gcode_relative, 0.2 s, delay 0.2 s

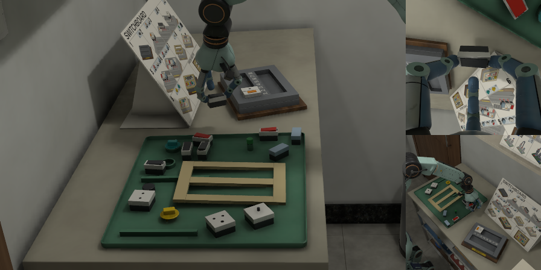R 511 -219 111, 13 -27 -95, 99 -4 15, 41, tips 0 -32 147, 27 18 146, -18 11 143. Base. Camera 293 1327 770, 15 -88 -45, -99 -12 -9

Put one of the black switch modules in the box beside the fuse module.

G91 G1 X-20.4 Y-53.2 Z-1.0 A-0.3 B-0.2 C-2.3 S25.9
